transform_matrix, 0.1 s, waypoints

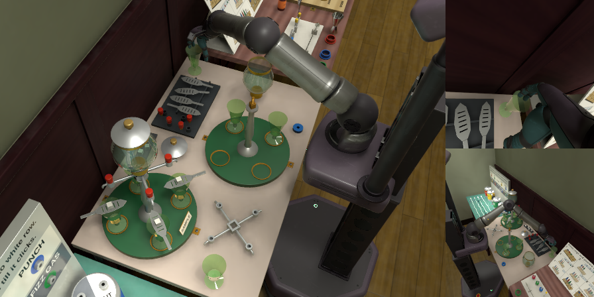R 711 -228 167, -1 0 -100, 89 -45 -1, 86, tips 15 -4 124, 24 98 125, 6 97 126, -10 40 66, -21 39 60. Base. Camera 53 916 1335, 25 -53 -81, -89 -45 2
matrix: 0.452 0.892 -0.005 0.711 0.892 -0.452 0.005 -0.228 0.002 -0.007 -1.000 0.167; gripper: 0.086; thumb: 0.015 -0.004 0.124; index: 0.024 0.098 0.125; middle: 0.006 0.097 0.126; ring: -0.010 0.040 0.066; little: -0.021 0.039 0.060
base: 0.000 0.000 0.000

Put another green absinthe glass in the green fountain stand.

matrix: 0.607 0.795 0.002 0.756 0.795 -0.607 -0.005 -0.266 -0.003 0.005 -1.000 0.158; thumb: 0.015 -0.004 0.125; middle: 0.006 0.098 0.125; little: -0.021 0.039 0.059
